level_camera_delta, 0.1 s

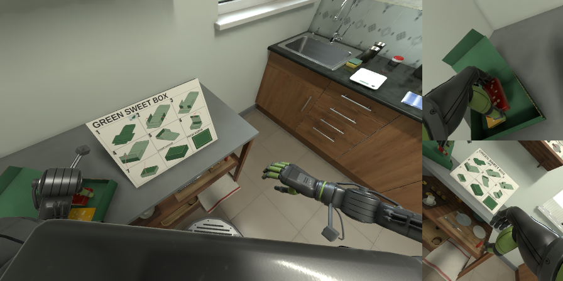R 216 518 181, -32 91 28, -70 -42 57, 44, tips 15 17 124, 21 77 125, 4 76 125, -12 77 122, -28 79 109. L -475 528 142, -9 100 1, 99 9 -4, 86, tips 15 8 124, 21 -94 127, 4 -91 126, -13 -91 122, -27 -90 109. Base. Head 5 55. Camera 1435, 0 82 57, 100 0 0

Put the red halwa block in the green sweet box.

R500500500500500500501t500500500m500500500r500500500l500500500 L499521500500500500485t500490502i500500499m500504500r500501500l500499499 B500500500
